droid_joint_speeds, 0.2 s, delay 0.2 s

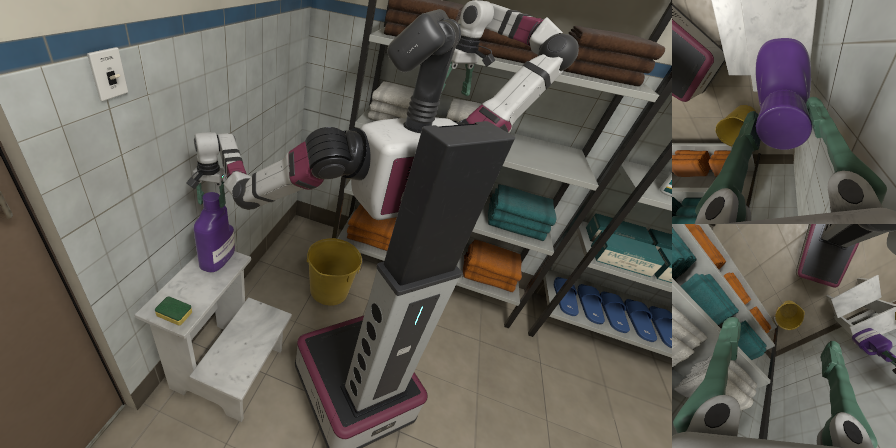R joints 17 144 104 -34 94 -167, 270 -287 1193, 0 0 -100, 0 100 0, 100. L joints 30 34 75 33 -105 -29, 474 428 771, 0 0 -100, 50 87 0, 56. Torso joints 690. Camera -589 557 1512, 68 -40 -61, -42 -90 12

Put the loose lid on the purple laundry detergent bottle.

[0.00, 0.00, 0.00, 0.00, 0.00, 0.00, 0.00, 0.00, -0.02, 0.01, -0.05, -0.03, -0.08, 0.30, 0.000]
